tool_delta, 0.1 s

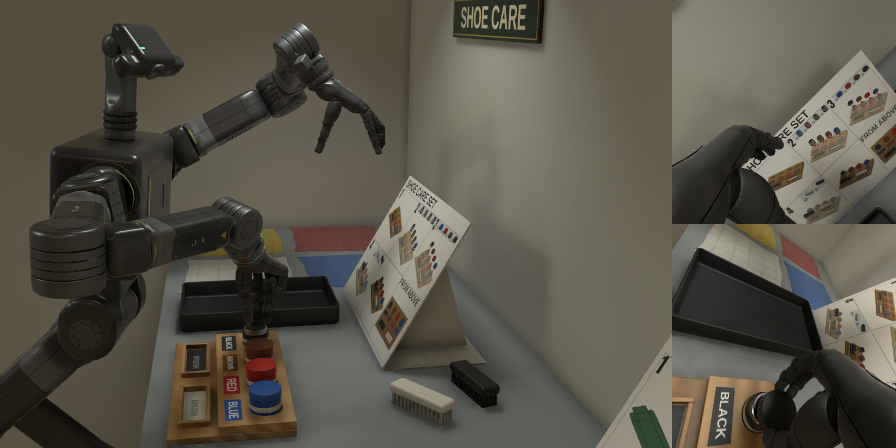R -143 516 1331, 0 100 0, 34 0 94, 42, tips 15 17 125, 24 73 125, 5 74 125, -10 43 56, -22 42 51. L 27 249 1541, 0 100 0, -100 0 2, 96, tips 15 12 123, 21 -106 124, 4 -106 125, -13 -107 122, -28 -104 102. Base. Camera 602, 0 25 97, 100 0 0

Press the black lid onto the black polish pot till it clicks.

R505505508499500500485t503537488i498481495m500480493r500500500l500500500 L500500500500500500500 B500500500
